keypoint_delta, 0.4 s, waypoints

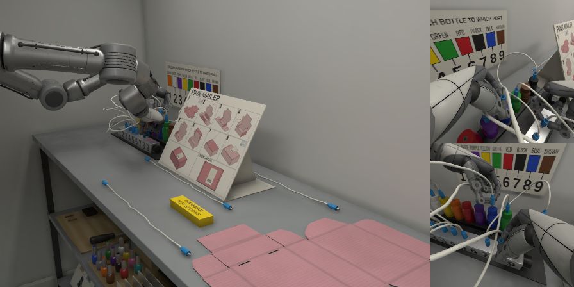R -271 438 1663, -28 86 42, 83 1 55, 1, tips 18 39 122, 19 63 124, 7 48 70, -11 46 62. L -229 380 1763, 10 86 -51, -99 2 -16, 1, tips 18 -39 122, 19 -63 124, 7 -48 69, -11 -46 62. Base. Camera 1361, 0 28 96, 100 1 0

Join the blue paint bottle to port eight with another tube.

R500510500503500503496499498t500505499i501496498m500500500r500500499 L498512501507499500498498499t501495498i501505498m500500500r500500500 B500500500
